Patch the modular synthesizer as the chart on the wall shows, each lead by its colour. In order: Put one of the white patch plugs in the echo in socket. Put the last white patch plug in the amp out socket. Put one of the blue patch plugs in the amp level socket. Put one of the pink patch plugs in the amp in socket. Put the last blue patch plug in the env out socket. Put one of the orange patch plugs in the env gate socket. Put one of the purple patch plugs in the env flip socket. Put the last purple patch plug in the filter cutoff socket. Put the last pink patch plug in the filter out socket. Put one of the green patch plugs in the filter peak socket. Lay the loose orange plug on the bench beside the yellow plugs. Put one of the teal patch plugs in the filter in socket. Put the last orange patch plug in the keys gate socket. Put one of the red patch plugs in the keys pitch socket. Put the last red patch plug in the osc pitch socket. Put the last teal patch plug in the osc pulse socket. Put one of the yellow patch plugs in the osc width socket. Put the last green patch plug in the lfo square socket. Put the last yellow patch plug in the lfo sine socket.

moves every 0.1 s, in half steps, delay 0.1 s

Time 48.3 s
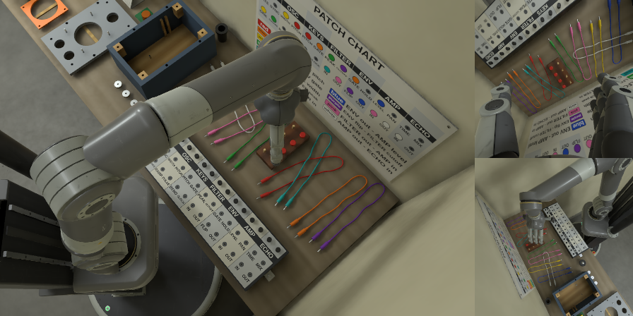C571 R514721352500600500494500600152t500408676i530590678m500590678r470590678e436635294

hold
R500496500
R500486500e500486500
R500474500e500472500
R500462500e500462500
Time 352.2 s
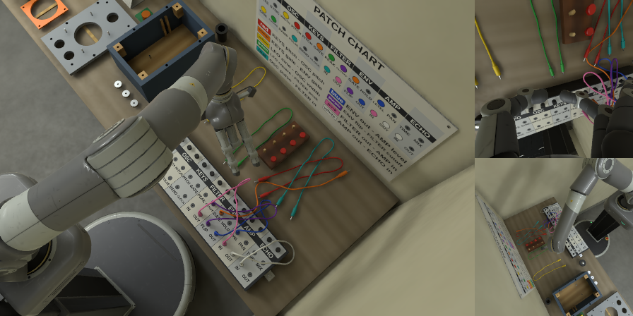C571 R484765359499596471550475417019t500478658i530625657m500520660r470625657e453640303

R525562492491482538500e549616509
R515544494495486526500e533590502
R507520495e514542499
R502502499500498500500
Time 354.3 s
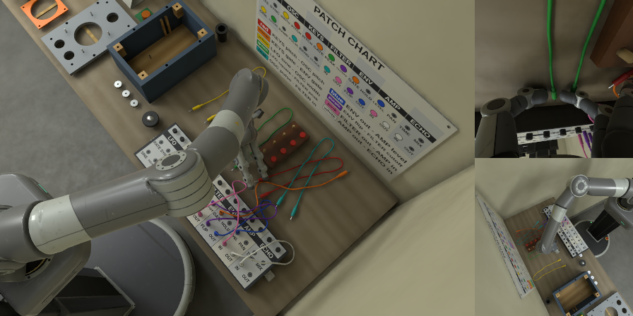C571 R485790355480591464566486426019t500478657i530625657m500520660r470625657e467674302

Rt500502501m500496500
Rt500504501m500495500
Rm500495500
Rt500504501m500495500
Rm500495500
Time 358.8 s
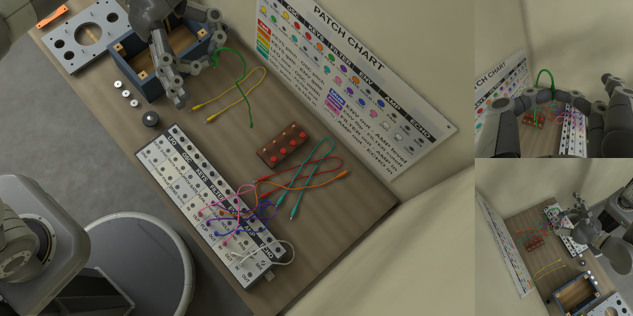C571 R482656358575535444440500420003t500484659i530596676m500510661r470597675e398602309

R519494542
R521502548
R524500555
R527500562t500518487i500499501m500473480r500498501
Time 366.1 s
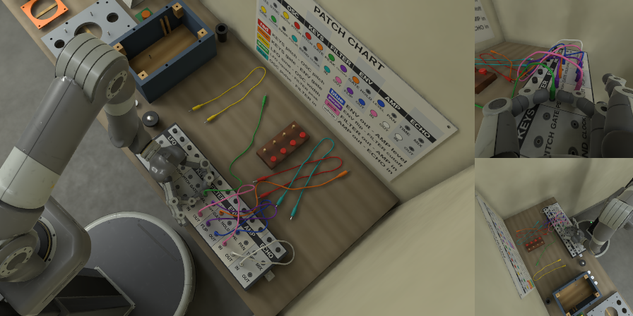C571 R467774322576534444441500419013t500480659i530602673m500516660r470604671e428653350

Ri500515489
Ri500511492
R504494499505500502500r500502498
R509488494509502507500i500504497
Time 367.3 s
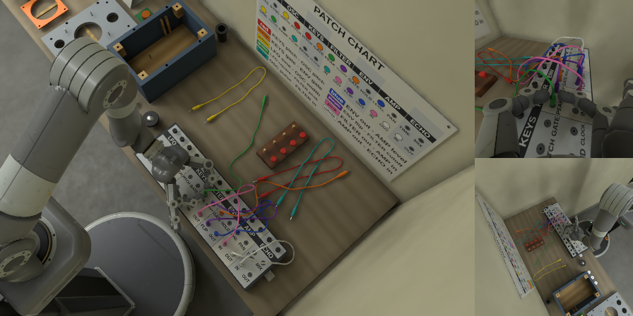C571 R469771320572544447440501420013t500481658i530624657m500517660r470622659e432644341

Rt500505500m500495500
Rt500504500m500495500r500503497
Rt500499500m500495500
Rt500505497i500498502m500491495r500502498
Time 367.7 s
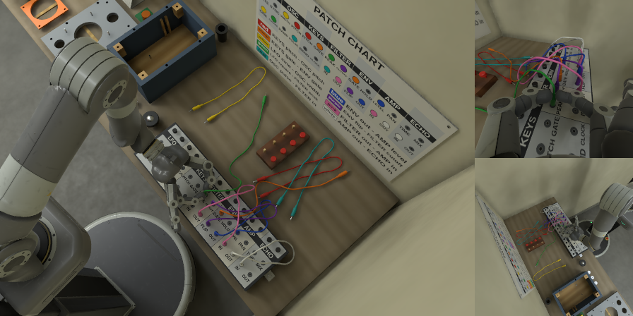C571 R469771320572544447440501420004t500485659i530624657m500512661r470621660e432644341

Rt500513492i500494505m500480487r500499501
Rt500519487i500493506m500472479r500495504
Rt500518488i500492506m500473480r500493505
R500502500i500492506r500492506
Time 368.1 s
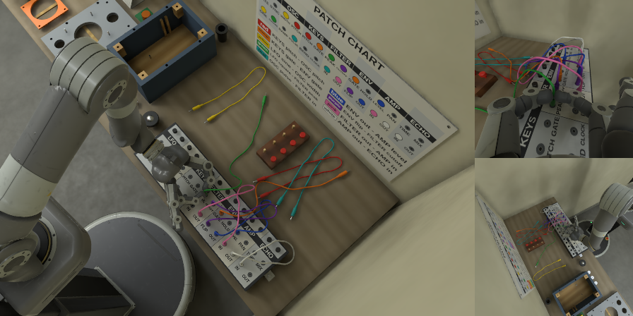C571 R469771320572544447440501420000t500487657i530618662m500510659r470617664e432644341

R500506500i500492506m500473481r500492505
R500510500t500517489i500492505r500492505
R500514500i500492505r500493505
R499518498i500492505r500492504
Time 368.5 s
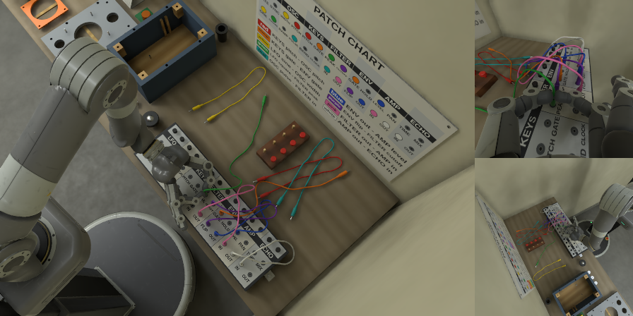C571 R469771320572544447440502420000t500487657i530608669m500510659r470607670e432644341

R499520498i500492505r500496502e509518505
R502518499i500492504r500499500e510518503
R499516498r500497501
Ri500496502r500496502
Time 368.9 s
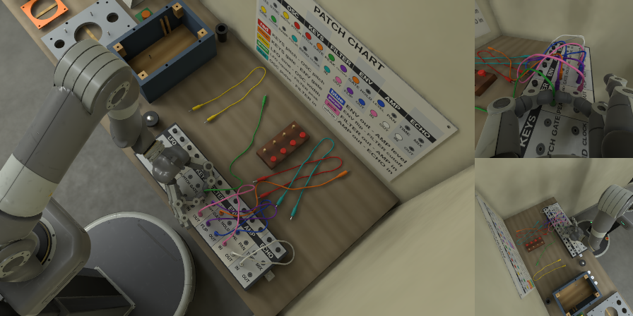C571 R469773320572544447440502420000t500487656i530599675m500510659r470602673e433646341

Ri500497501r500495502
R499510498r500495502
R499502498
R499502498
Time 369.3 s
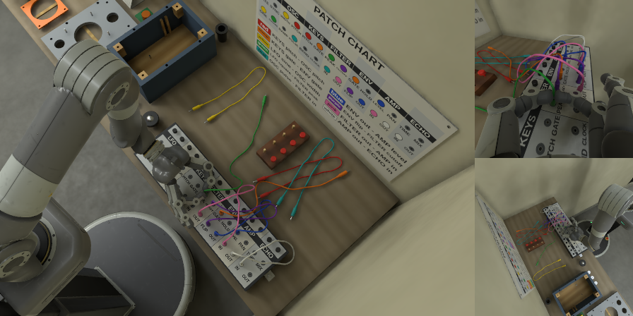C571 R469772320572544447440502420000t500487657i530595676m500510659r470598675e433645341

hold
hold
R500500500500500500500
hold
hold
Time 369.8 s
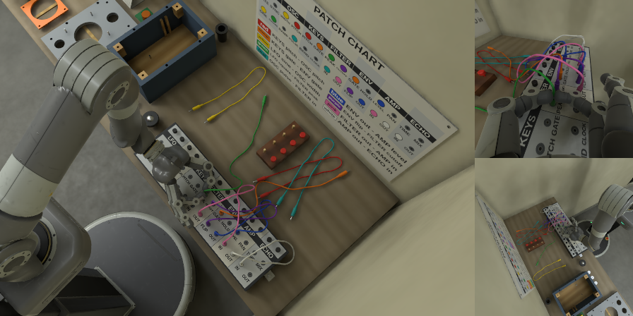C571 R469772320572544447440501420000t500487657i530595676m500510659r470597675e433645341

hold
Rt500516490i500501500m500474482r500498501
Rt500509494i500510495m500484489r500506497
Rt500497500i500517491m500501498r500518490
Rt500490502i500524484m500511501r500523485
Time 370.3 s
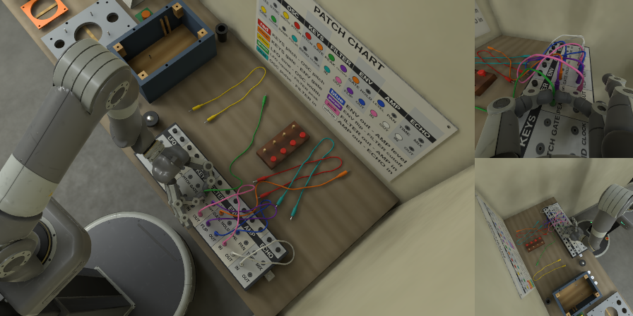C571 R469772320572544447440501420000t500487657i530600674m500510659r470601673e432645341

Rt500489502i500519487m500512501r500519486
Rt500491501i500513490m500510502r500511491
Rt500497500i500506495m500504501
hold
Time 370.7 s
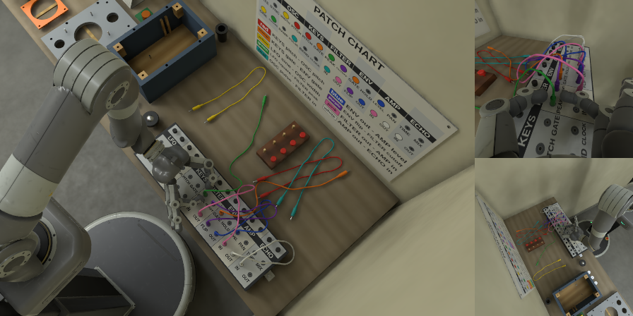C571 R469772320572544447440501420022t500476658i530623658m500521660r470623658e432645341

R496498501m500499500r500501499
R485488510
R475474519
R471454524
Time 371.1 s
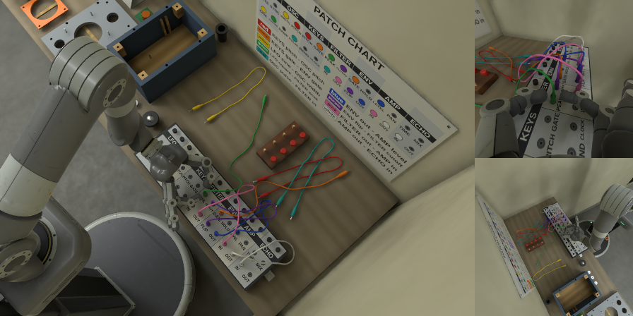C571 R467770322572544447440501420021t500477658i530624657m500521660r470624657e431644342

R481434529500502500500e470444478
R513414527504504500500e477426449
R548404524511512500500e485418424
R584414520527524502500e499424406
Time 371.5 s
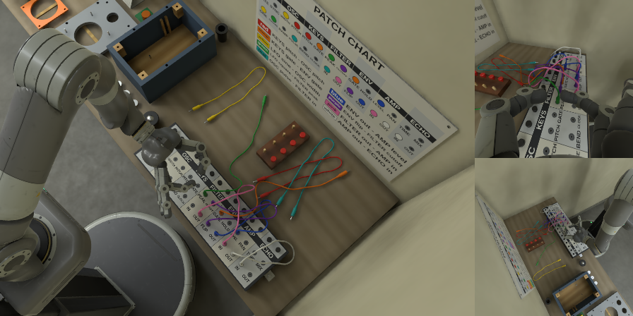C571 R467754328571546447438503421021t500477658i530625657m500521660r470625657e425631336

R610428521540534503500e510440401
R620436519545538504500e515458412
R620438519545538504500e516474427
R620438519546536503500e518486437
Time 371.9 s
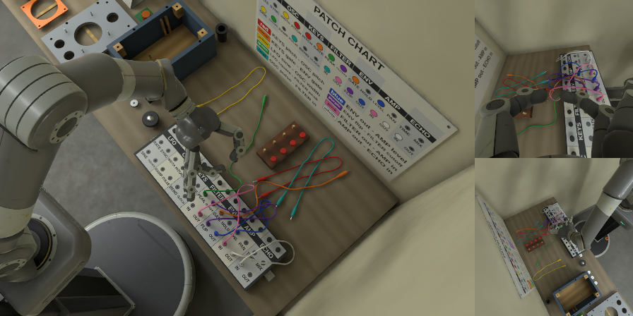C571 R490739333555564446420521444021t500477658i530625657m500521660r470625657e426618316

R619442517546536501500e524498447
R622448514544536502500
R622466514545536504500
R614504510546536503500
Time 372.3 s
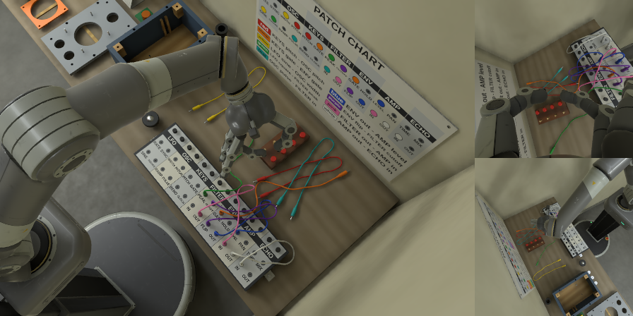C571 R516727337539582457408533479021t500477658i530625657m500521660r470625657e432618304

R604544506546536503500
R587574502544536502500e580570453
R575590498546538501500e584580430
R569596494546538503500e577586422
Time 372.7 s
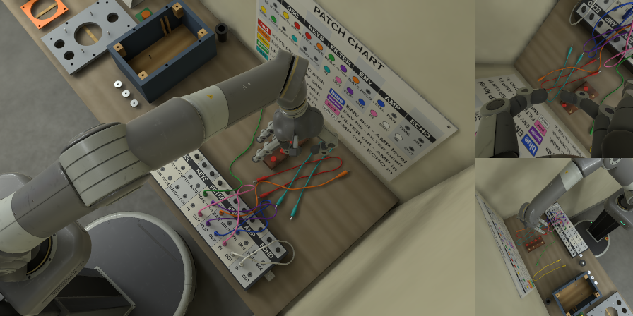C571 R538737339526594478406530518021t500477658i530625657m500521660r470625657e448630297

R565596496546536503500e570596421
R565598500546536501500e557598428
R564598498546536501500e544594444
R564598498548536502500
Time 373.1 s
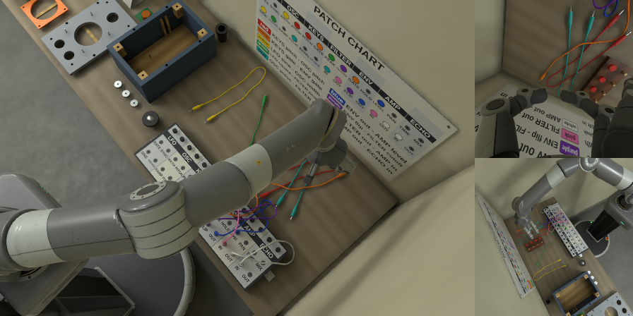C571 R553757338521598505416516552021t500477658i530625657m500521660r470625657e463651282

R560594500546536501500
R549580500537530500500e523598456
R533560502526520500500e516584464
R515534500515510500500e506548478
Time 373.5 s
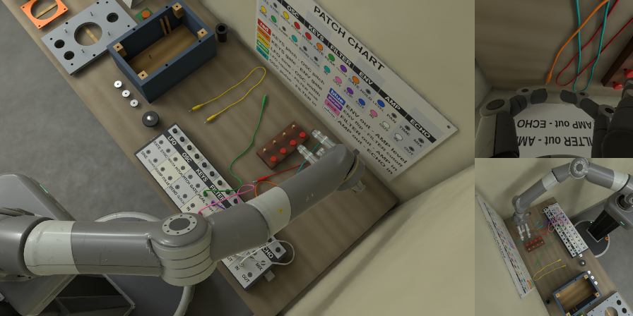C571 R566775338523593528432495573021t500477658i530625657m500521660r470625657e470673273

Re501512493
hold
hold
hold
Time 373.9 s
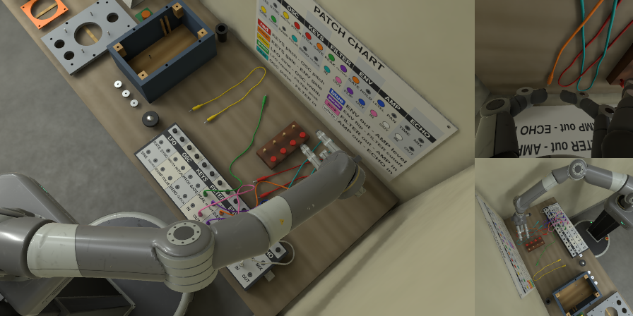C571 R567777338524592531434492575021t500477658i530625657m500521660r470625657e471678270

R498502501
R497502503
hold
hold
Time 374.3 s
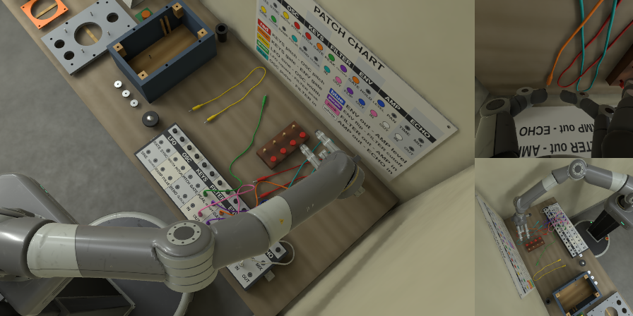C571 R567778338524592531434492575021t500477658i530625657m500521660r470625657e471678270

hold
R505518502500506500500e502522499
R510534504500510500500e504538505
R511544506500510500500e503536512
R510542504499510498500
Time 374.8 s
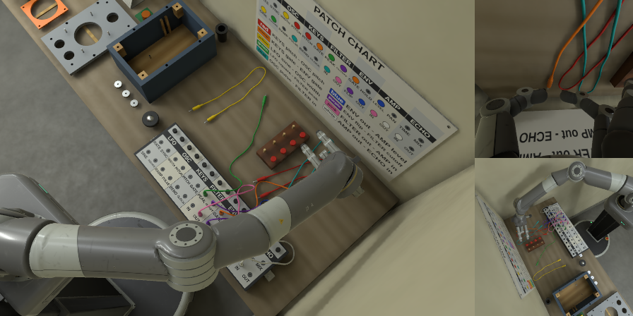C571 R568781339525592530436492577021t500477658i530625657m500521660r470625657e471683271

R507534501
R504522500500502500500
R501516502
R500512500
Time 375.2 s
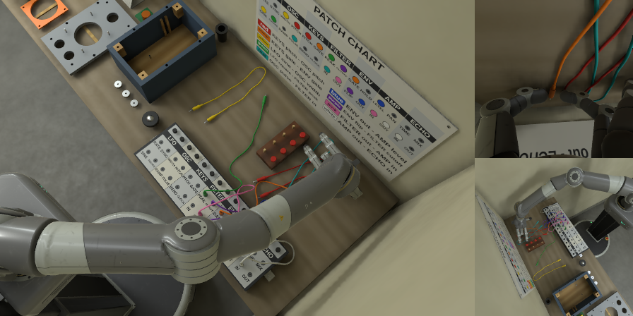C571 R570789339527592529441492580021t500477658i530625657m500521660r470625657e472689274

hold
hold
Rt500503501m500495500
Rt500504501
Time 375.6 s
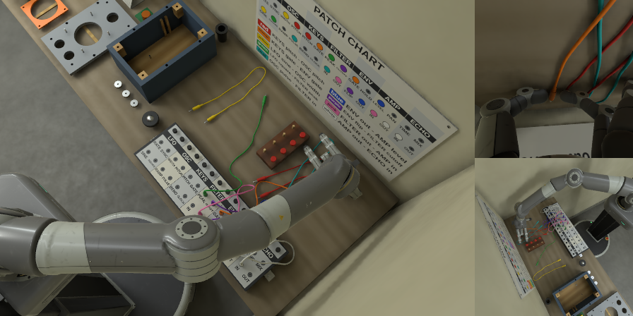C571 R570790339527592529441492580020t500477657i530625657m500521660r470625657e472689274

Rm500495500
Rt500504500m500495499
Rt500503500m500495500
Rt500503500m500495500
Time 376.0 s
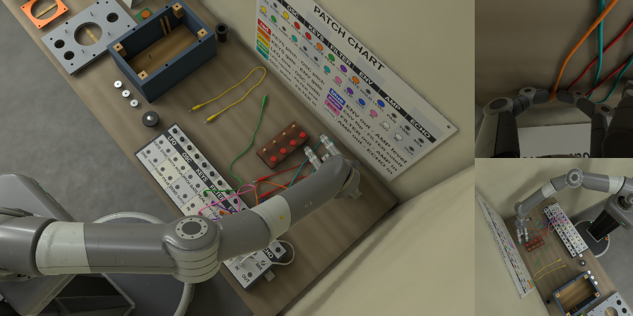C571 R570790339527592529441493580009t500482658i530625657m500514660r470625657e472689274

R499504503t500503500m500495500
Rt500499500m500499499
Rt500503498i500497502m500494496r500497503
Rt500507496i500493506m500487492r500493506
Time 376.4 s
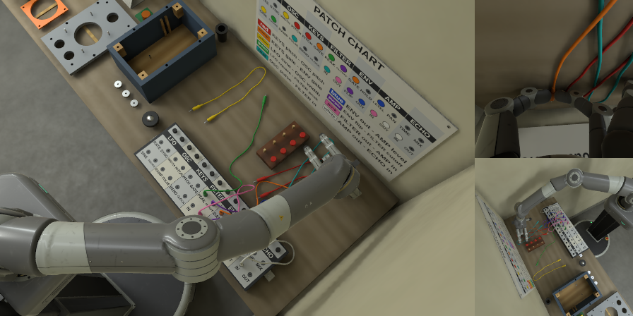C571 R570790339527592529441492580005t500483657i530624657m500511660r470625657e472690274

Rt500509495i500492506m500486491r500493506
R498500501i500492506m500485491r500492506
R498496501t500511495i500492506m500484491r500492506
R497490499t500511494i500492506m500483490r500492506
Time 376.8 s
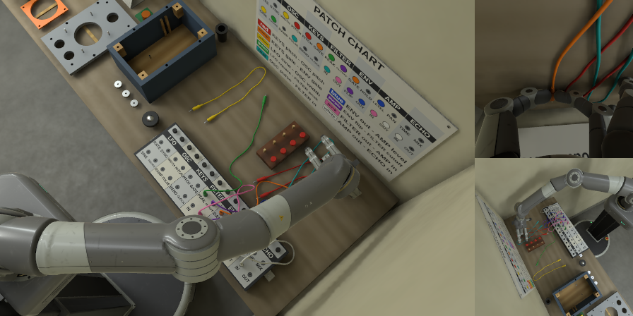C571 R570790340527592529441492580004t500483657i530618662m500510659r470616664e472690274

R497484499t500512493i500492505m500482489r500492505
R499478498t500512493i500492505m500481488r500492505
R499472498t500509495i500492505m500485492r500492505
R496472500t500506497i500492505m500490495r500492505
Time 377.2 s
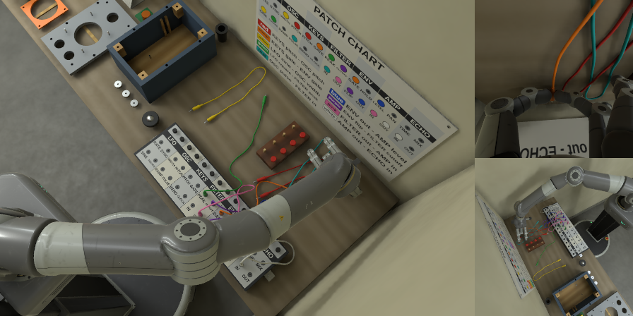C571 R570786339527592529441492580003t500484658i530608669m500510660r470606671e472687273

R496474500i500492505
R499484498i500491504r500497501
Ri500493503
R500500500i500495502r500499500
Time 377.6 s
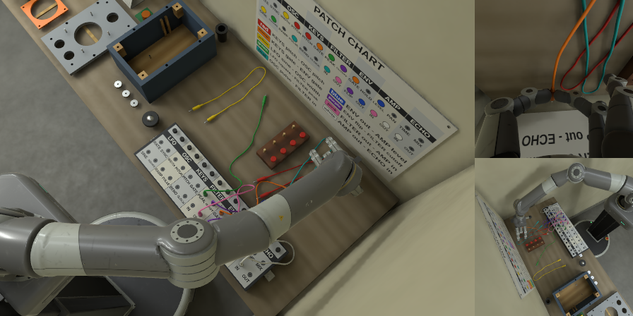C571 R569782339527592529441492580003t500483658i530597675m500510660r470599675e471683272

Rr500497501
R498492501
R489464500r500497501
R478432498499500498500
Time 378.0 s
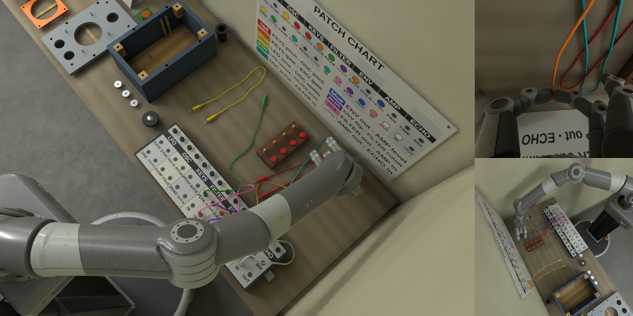C571 R569781339527592529441492580003t500483658i530595676m500510660r470596676e471682272

R466406496494498491500
R459394499488494486500
R447396506480488478500t500508496m500488493e460388480
R434408511478482472500t500509495m500485491e454402471
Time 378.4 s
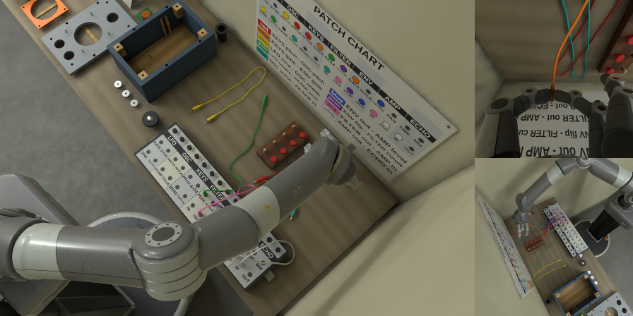C571 R562762338533591525439500579003t500483658i530594676m500510660r470595676e466661267

R421420517480478471500t500511494m500484490e447398485
R408430524483476474500t500512493m500482489e438392506
R398440530489476477500m500481488e432398512
R395450529493476481500
